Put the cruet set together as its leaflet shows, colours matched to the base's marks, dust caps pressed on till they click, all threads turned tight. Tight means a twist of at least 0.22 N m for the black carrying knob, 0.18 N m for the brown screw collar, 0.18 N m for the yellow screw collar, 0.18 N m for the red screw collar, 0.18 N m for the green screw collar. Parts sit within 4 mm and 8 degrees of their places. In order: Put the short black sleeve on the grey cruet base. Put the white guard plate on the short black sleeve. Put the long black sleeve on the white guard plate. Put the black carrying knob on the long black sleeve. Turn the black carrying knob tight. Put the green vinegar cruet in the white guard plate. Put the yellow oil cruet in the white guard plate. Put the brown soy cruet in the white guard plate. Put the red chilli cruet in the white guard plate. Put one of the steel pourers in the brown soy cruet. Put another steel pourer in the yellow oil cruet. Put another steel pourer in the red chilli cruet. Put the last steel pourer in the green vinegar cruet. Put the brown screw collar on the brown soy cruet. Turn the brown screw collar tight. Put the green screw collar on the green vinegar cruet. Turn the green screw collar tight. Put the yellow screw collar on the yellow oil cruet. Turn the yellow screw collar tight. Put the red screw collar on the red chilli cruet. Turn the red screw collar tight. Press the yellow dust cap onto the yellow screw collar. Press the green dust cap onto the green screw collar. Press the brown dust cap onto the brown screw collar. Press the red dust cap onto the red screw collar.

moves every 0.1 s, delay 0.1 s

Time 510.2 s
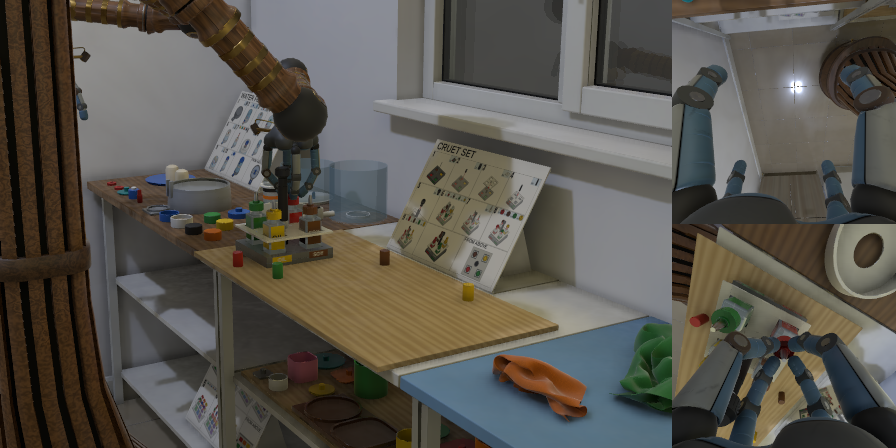C514 R474634852500600500598500522024t500478679i522500679m500522679r478500679e483571748 L308595920500600500595500468195t500610679i610500679m500390679r390500679e411532912

R500497499500463500500e520480503
R501498498500461500500t500501500
R500500498500468500500
R499503499500482501500
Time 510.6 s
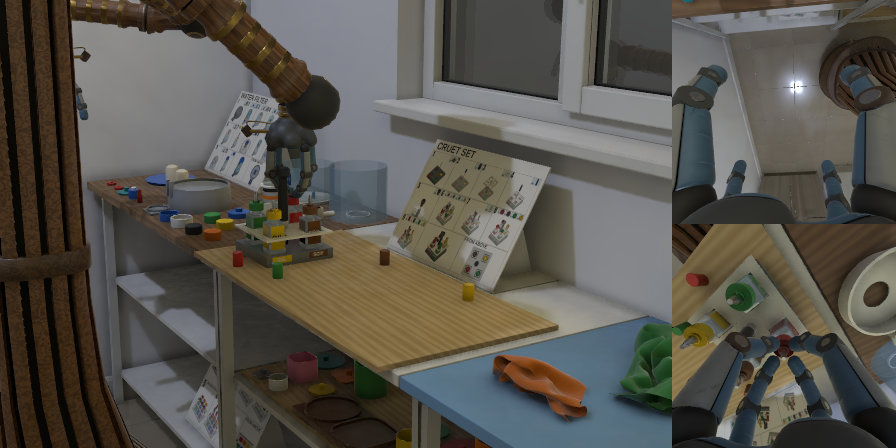C514 R474633852501600500579500561025t500478679i522501679m500522679r478500679e490565749 L308595920500600500595500468195t500610679i610500679m500390679r390500679e411532912

R499506499500498501500
R499504499500520500500e492508500
R499503498500537500500i500499500e485515499
R500503498500540500500t500499500
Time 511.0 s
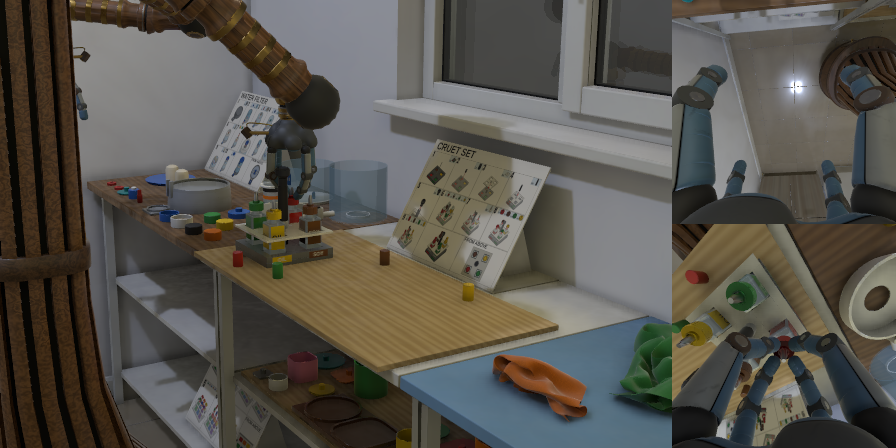C514 R474634852500600500582500558024t500479679i522500679m500522679r478500679e490565749 L308595920500600500595500468195t500610679i610500679m500390679r390500679e411532912

R499502499500534500500
R499499499501520500500
R499496498501504499500i499500499r500499499
R499496498500482499500e513488503
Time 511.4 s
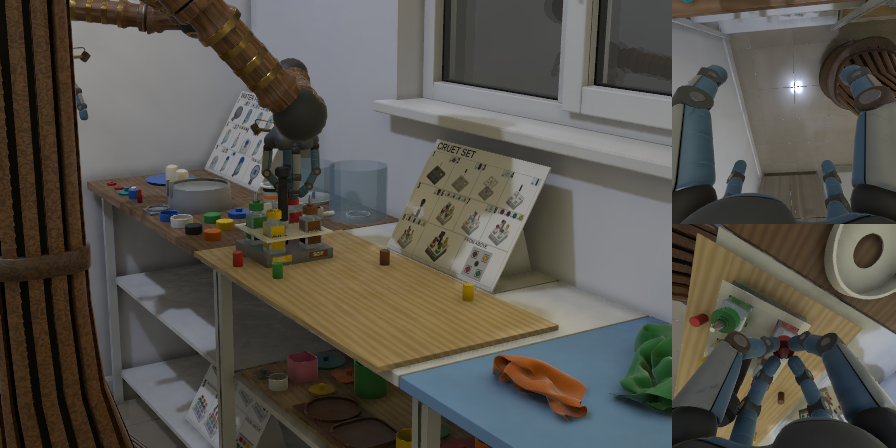C514 R474634852500600500598500522024t500478679i522500679m500522679r478500679e483571748 L308595920500600500595500468195t500610679i610500679m500390679r390500679e411532912

R500497499500463500500e521480504
R501498499500461500500r499500500
R500500498500468500500i501500501
R499503498500481501500
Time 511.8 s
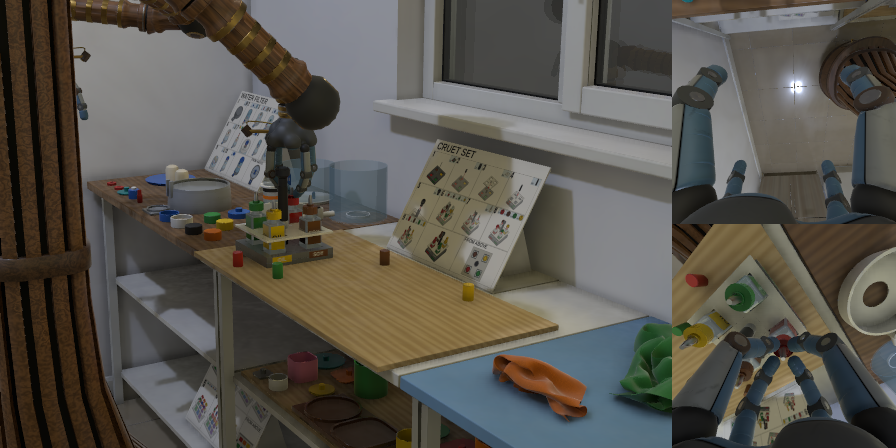C514 R474633852501600500576500565024t500478679i521500678m500522679r478500678e490566749 L308595920500600500595500468195t500610679i610500679m500390679r390500679e411532912

R500506499500497501500
R499504499500520500500e492507501
R499503498500538500500e485515500
R500503498500540500500i500501500r500500501
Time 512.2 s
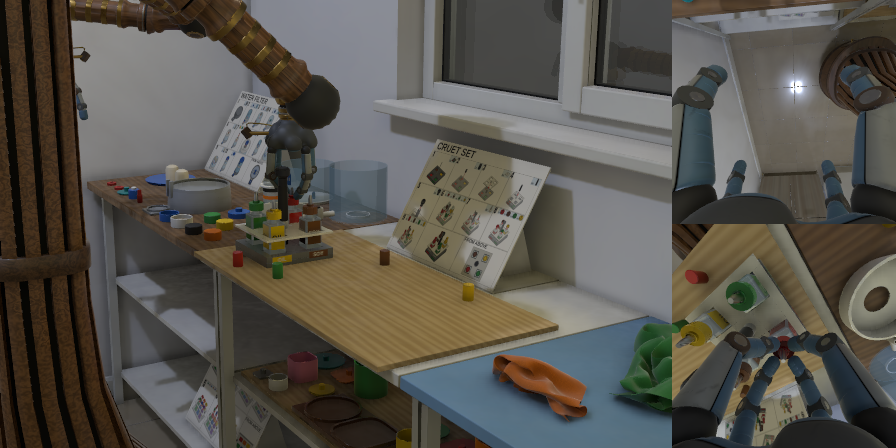C514 R474634852500600500582500558024t500478679i522499679m500522679r478500678e490565749 L308595920500600500595500468195t500610679i610500679m500390679r390500679e411532912

R500502498500534500500
R499499499500520499500
R499495499500504499500r500500501
R499496498500482500500e512488502
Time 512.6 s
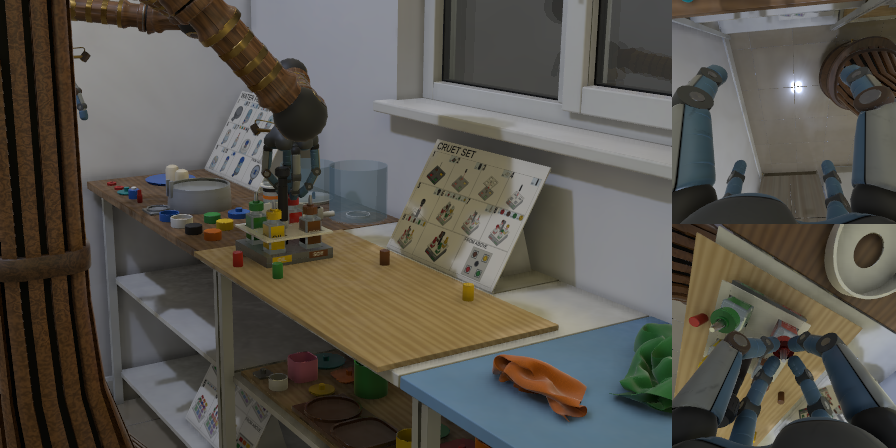C514 R474634852500600500597500522024t500478679i522500679m500522679r478500679e484571748 L308595920500600500595500468195t500610679i610500679m500390679r390500679e411532912

R500498498500463500500r501500500e520481503
R501498498500461500500
R500499499500468500500
R499503499500482500500
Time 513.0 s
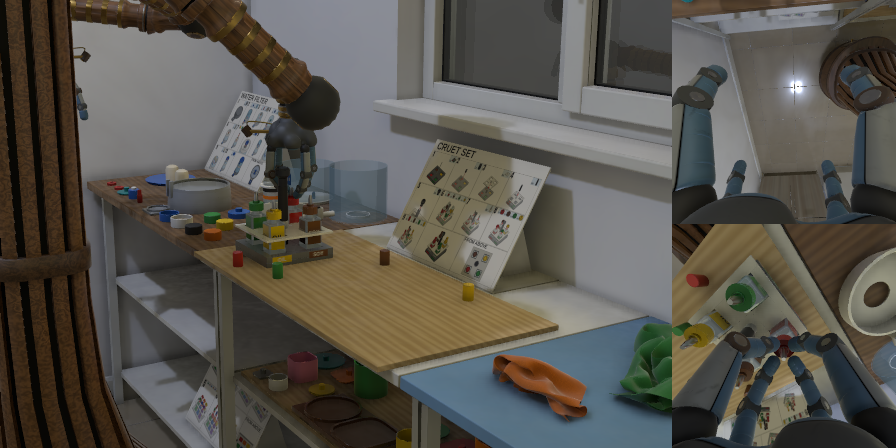C514 R474633852500600500576500565024t500478679i522500679m500522679r478500679e490566749 L308595920500600500595500468195t500610679i610500679m500390679r390500679e411532912

R499506499500497500500
R499504498500519501500e492507500
R499503498501538501500e484515499
R500503498501541500500
